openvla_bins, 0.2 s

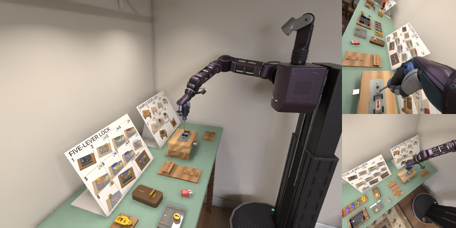R 75 4 1107, 5 95 30, -86 19 -47, 20, tips 12 20 104, 20 53 105, 6 52 105, -8 36 47, -18 35 43. Base. Camera 652, -2 -93 -37

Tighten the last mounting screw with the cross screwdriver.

127 128 127 127 80 107 16 128 128 128 128 128 128 128 128 128 128 128 128 128 128 128 128 128 128
